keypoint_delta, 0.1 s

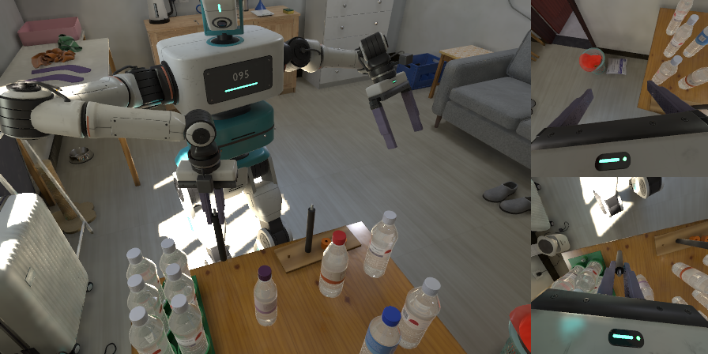R -137 586 578, 1 100 0, 100 -1 -4, 19. L 384 486 795, 38 82 -44, -75 0 -66, 128. Base. Camera 1496, -1 62 78, 100 2 0

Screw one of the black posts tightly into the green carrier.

R450501489518499493479500508 L500500500500501501500500501 B500500500
